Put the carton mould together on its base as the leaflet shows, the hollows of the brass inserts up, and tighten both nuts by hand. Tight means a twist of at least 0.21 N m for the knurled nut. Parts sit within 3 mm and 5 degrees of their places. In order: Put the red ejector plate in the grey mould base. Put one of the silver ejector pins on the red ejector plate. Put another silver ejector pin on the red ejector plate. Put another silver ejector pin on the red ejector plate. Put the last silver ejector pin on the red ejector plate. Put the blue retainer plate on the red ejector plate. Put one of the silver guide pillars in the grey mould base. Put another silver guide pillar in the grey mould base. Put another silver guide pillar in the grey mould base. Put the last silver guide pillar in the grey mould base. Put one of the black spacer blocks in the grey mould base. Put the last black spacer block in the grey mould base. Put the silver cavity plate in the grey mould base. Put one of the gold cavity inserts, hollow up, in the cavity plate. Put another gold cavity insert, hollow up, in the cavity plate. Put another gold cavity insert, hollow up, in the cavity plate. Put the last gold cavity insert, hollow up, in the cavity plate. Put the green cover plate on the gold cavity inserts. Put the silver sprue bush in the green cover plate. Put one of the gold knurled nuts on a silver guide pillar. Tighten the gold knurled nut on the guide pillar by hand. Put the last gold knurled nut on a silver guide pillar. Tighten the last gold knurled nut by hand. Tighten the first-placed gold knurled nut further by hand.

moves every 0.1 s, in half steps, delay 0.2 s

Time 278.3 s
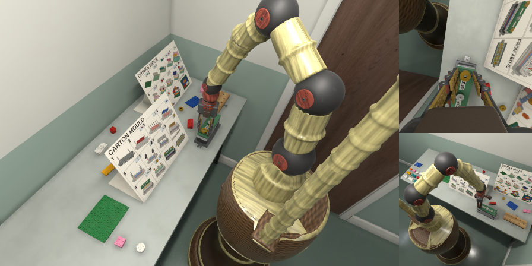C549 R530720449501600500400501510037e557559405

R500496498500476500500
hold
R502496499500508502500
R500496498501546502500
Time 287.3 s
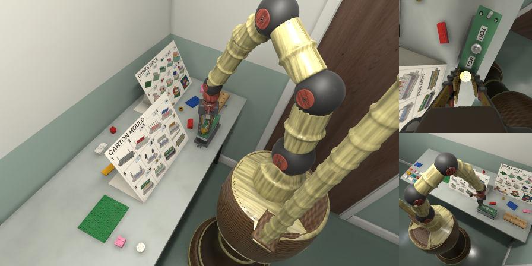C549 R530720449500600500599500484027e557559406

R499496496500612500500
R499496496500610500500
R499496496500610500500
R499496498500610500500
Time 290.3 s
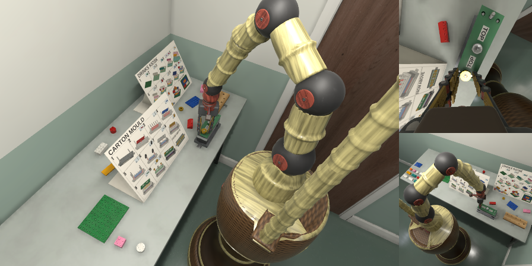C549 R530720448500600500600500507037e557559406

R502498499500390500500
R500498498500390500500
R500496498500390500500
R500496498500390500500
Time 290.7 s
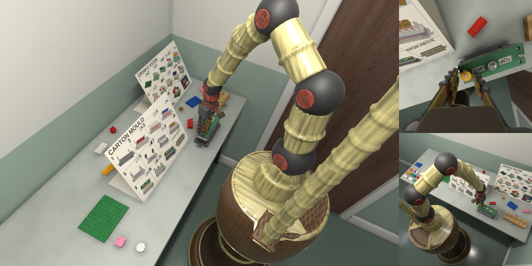C549 R530720448500600500563500578037e557559406

R502496499500390500500
R502498499500390500500
R500498498500390500500
R500498498500390500500
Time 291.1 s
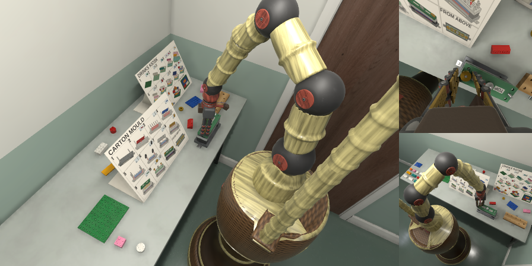C549 R530720448500600500486500599037e557559406

R500496498500392500500
R502496499500392500500
R502496499500390500463
R500498498500390500500
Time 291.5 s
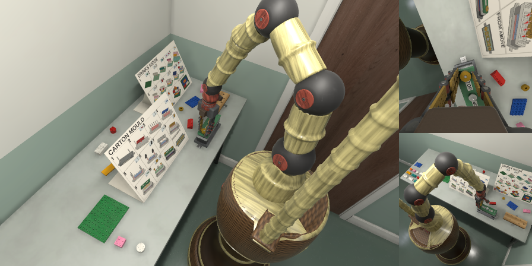C549 R530720448501600500418501558037e556559406

R500498498500398500500
R500496498500434502500
hold
hold
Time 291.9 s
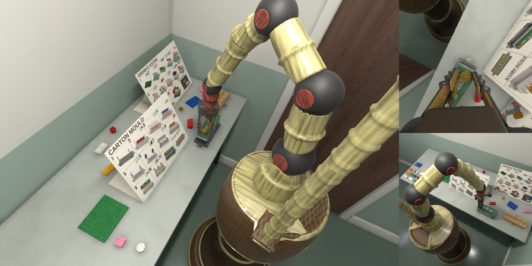C549 R530721448501600500402501482037e556559406

R500498498500508500500
R500498498500546500500
R500498498502586500500
R500498498502606500500
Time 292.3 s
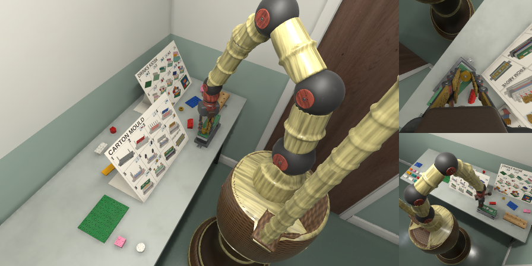C549 R530720448500600500404500473028e557559406

R500498498500608500500
R500498498500608500500
R500498498500610500500
R500498498500610500500
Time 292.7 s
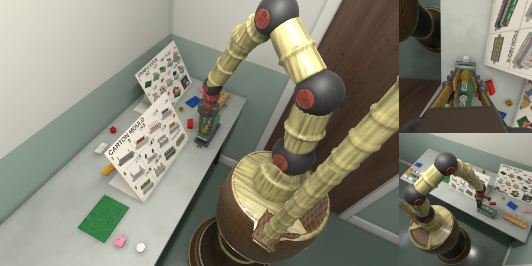C549 R530720449500600500409500542028e557559406

R500498498500608500500
R500498498500608500500
R500498498500608500500
R500498498500610500500
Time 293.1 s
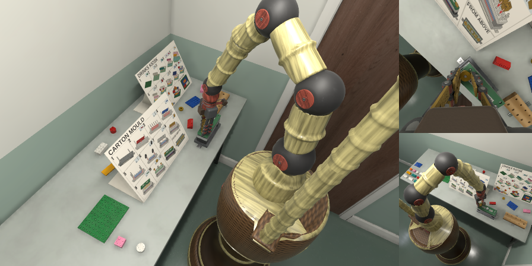C549 R530721449501600500468500595028e556559406

R500498498500610500500
R501498496502608500500
R501498496502608500500
R500498498500610500500
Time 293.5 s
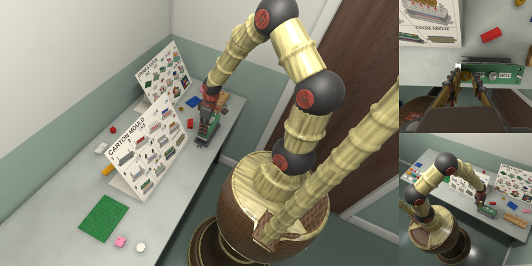C549 R530721449501600500547500588028e556560406

R500498498500610500500
R500498498502608500500
R500498498502608500500
R500498498500608500500
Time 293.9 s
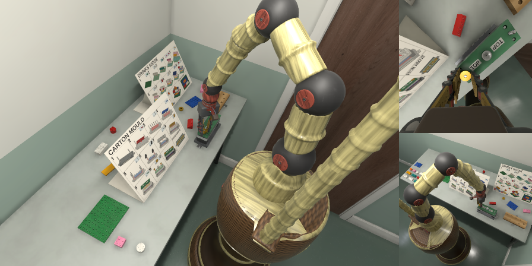C549 R530721448501600500596499527027e556560406

R500498498500610500500
R500498498502610500500
R500498498502608500500
R500498498500608500500
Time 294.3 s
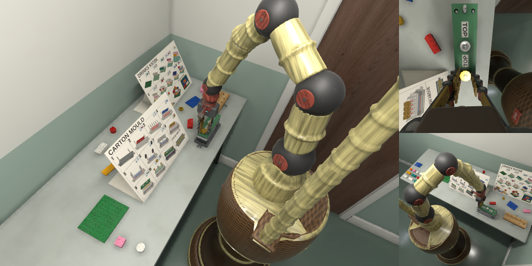C549 R530721448501600500586499449027e557560406

R500498498500610500500
R502498499500610500500
R502498499502608500510
R503498497502608500500
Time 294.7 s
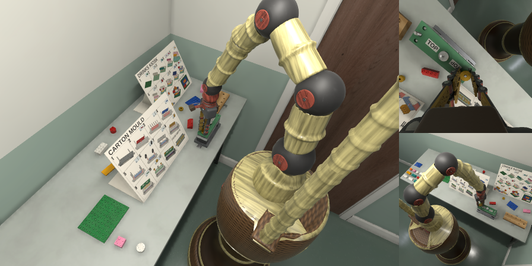C549 R530721449501600500522500403027e556560406

R501498496500602500500
R501498496500564500500
R502496499500524500500
R502496499
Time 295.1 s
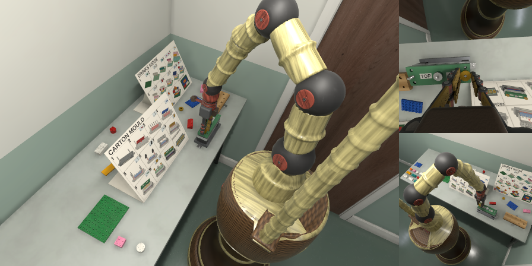C549 R530721449500600500447500416030e557560406

hold
hold
hold
R500480500
R500466502502498500500
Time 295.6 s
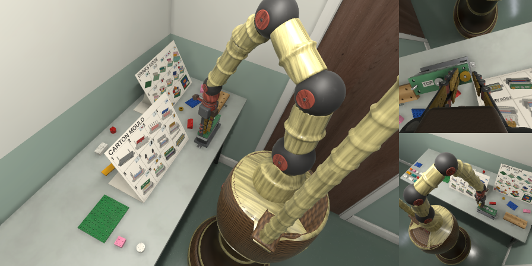C549 R530721448500600500438500422037e557560406

R492466517502492500500
R481478535500486500503
R469484560498476500500
R461490577500468500500
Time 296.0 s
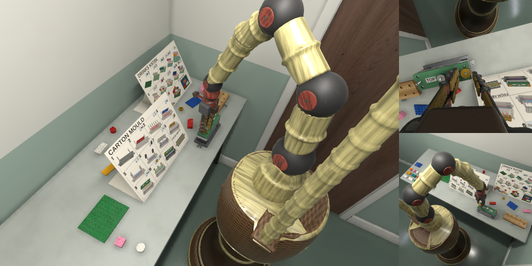C549 R529716450500600501440500420037e558557403

R459492585500466500500
R459494583500464500500
R459494585502464500500
R459496583502464500500
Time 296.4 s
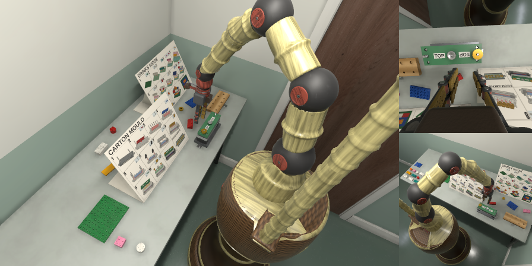C549 R521714465501600499458500409040e554561411

R457500582501466502500
R457504582501466502500
R458512580502464500500
R460522579502464500500
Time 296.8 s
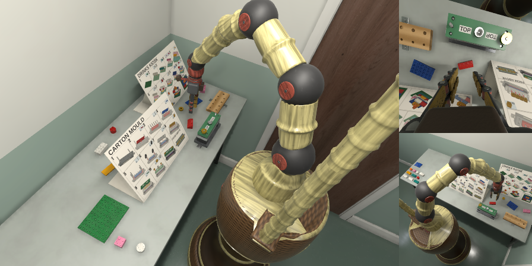C549 R512714483501600499484499401040e549569421

R461538573502464500500
R466550564503466503500
R474564547503470503500
R484570531504476501500
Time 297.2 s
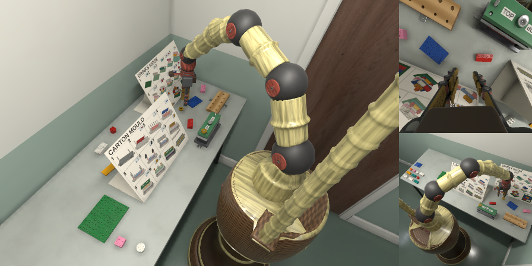C549 R503720501501600499510499401040e543583432

R492560515502486500500
R497542503
R500518498
hold
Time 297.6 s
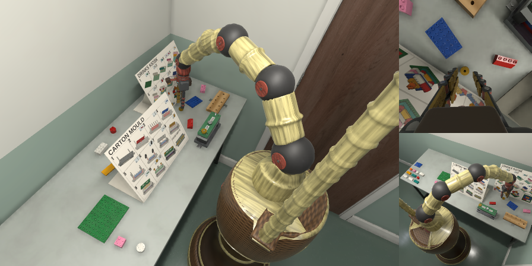C549 R499734509501600499528499404040e539597439

R501496496
hold
hold
hold
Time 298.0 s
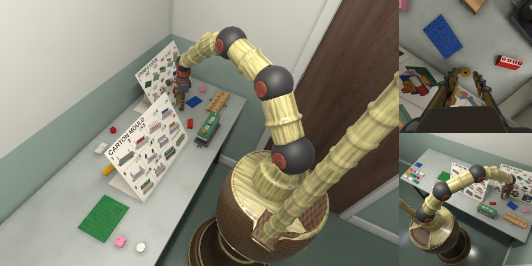C549 R499737509500600500528500404040e539599440

R500508498
R502520499
R502524499
R500516498502500500500
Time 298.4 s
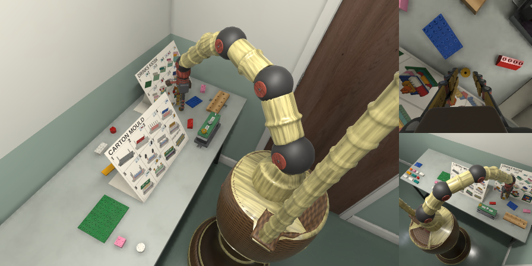C549 R499738509500600500528500404040e539599440

R501506496
hold
hold
R500496498500500500460
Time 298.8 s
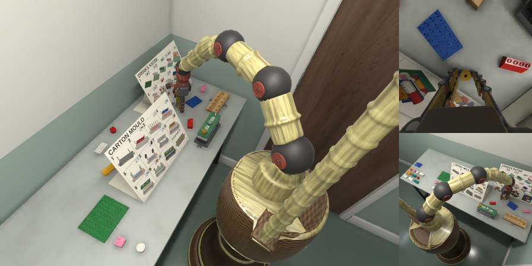C549 R499742509500600500528500404040e538602441

hold
hold
hold
hold
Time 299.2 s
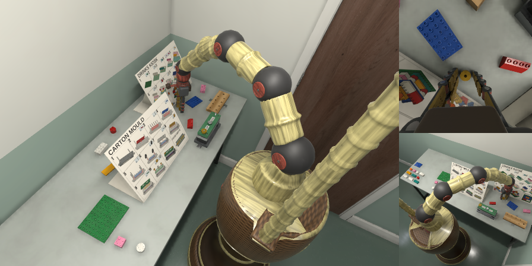C549 R499742510500600500528500404040e538602441

hold
hold
hold
hold
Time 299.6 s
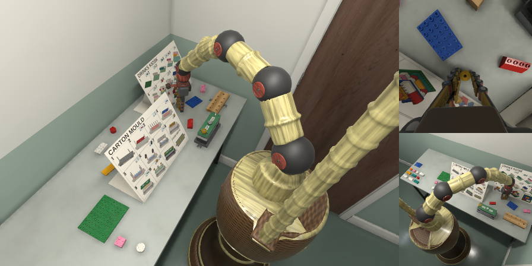C549 R499742509500600500528500404028e538602441

hold
R501474496
R503448497
R510418494502490500500
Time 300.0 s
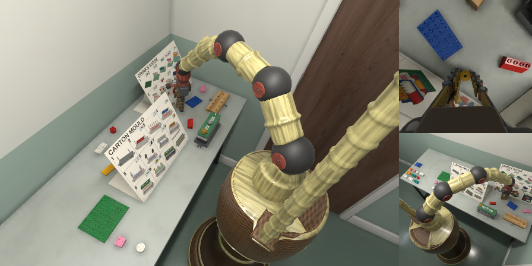C549 R499742509500600500528500404027e538602441

R517406488500480500500
R529404482498472500500
R541412475498466500500
R555426468498462500500
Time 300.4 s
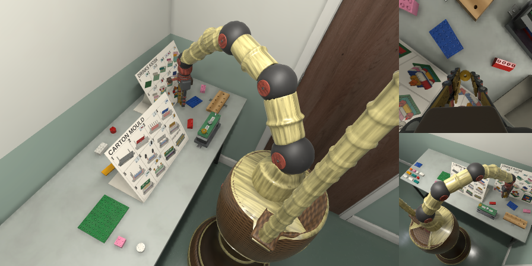C549 R501728508500600501535501406027e541591437

R565440460499462498500
R577460453499464498500
R584474451499464498500
R587488449499462498500
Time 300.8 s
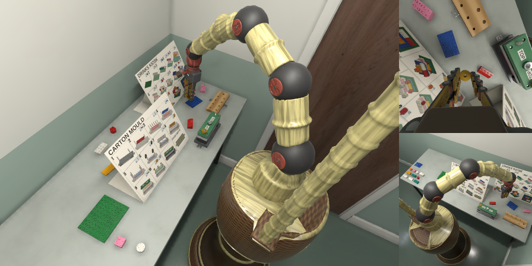C549 R512712502499600501558501419027e550576429

R586494451499462498500
R585500449499464498500
R582502450499464498500
R573506456499468498500
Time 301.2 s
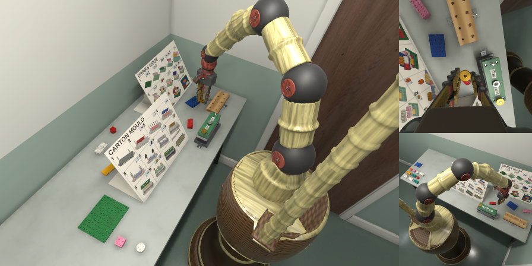C549 R530710492500600501578501438027e559566423

R558508465500474500500
R534516478500486500500
R515520489500488498500
R503514497499454498500
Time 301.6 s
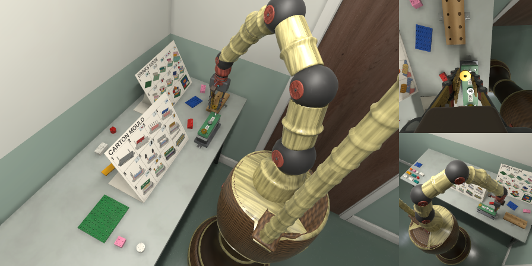C549 R545711484500600501591500458027e567562419

R500502498500416498500
R501496496500398500500
R501496494500394500500
R501496496500394500500
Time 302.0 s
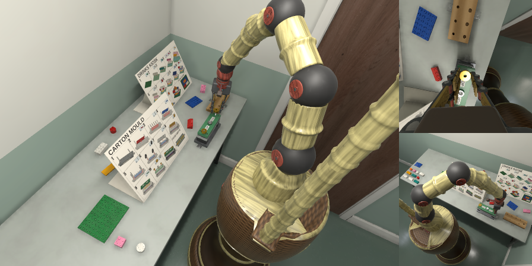C549 R547715483501600500600499490027e567564420

R500496498500394500500
R500496498500394500500
R500496498500394500500
R500496498500394500500
